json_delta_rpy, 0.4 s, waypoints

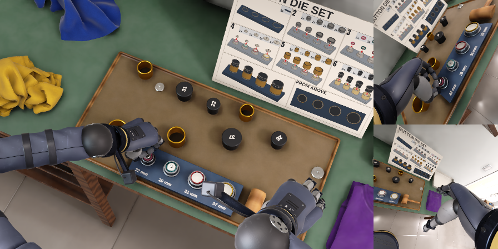R 433 5 396, 0 0 -100, 100 0 0, 96, tips 15 -12 123, 21 106 124, 4 106 125, -13 107 122, -28 104 102. L 449 358 55, 0 1 -100, -97 26 0, 0, tips 18 -36 106, 19 -52 108, 7 -45 65, -10 -41 58, -22 -41 52. Camera 147 -38 1321, 31 27 -91, 65 -76 0

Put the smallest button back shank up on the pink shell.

{"right": {"position": {"x": 0.2, "y": -0.2, "z": 0.0}}, "left": {"position": {"x": 0.8, "y": 0.0, "z": -2.8}, "rotation": {"roll": -0.1, "pitch": 0.1, "yaw": 0.0}, "thumb": {"thumb_x": 0.8, "thumb_y": -3.4, "thumb_z": -1.4}, "index": {"index_x": 0.5, "index_y": 3.3, "index_z": -1.8}, "middle": {"middle_x": 0.0, "middle_y": -0.1, "middle_z": 0.0}, "ring": {"ring_x": -0.1, "ring_y": -0.1, "ring_z": -0.1}, "little": {"little_x": 0.6, "little_y": 0.8, "little_z": 0.5}}}
